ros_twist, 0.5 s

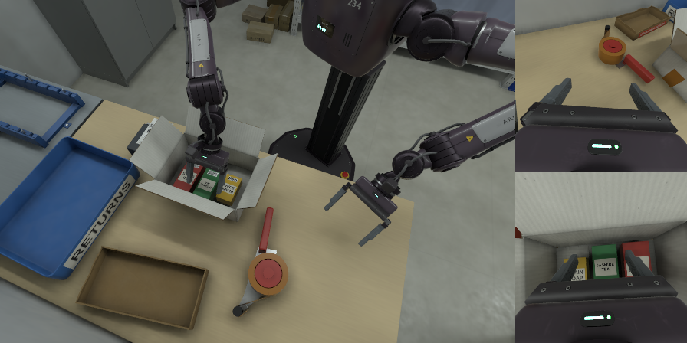R 643 -15 81, 49 22 -85, 41 -91 0, 89. L 464 357 138, 82 -8 -57, -9 -100 1, 110. Base. Camera 789 354 834, -34 -34 -88, -71 70 1

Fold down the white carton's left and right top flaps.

right_twist: {linear: {x: 0.001, y: 0.140, z: -0.010}, angular: {x: -0.01, y: 0.01, z: 0.02}}
right_gripper: {position: 0.090}
left_twist: {linear: {x: 0.000, y: 0.000, z: 0.000}, angular: {x: 0.00, y: 0.00, z: 0.00}}
left_gripper: {position: 0.110}
cmd_vel: {linear: {x: 0.000, y: 0.000}, angular: {z: 0.000}}
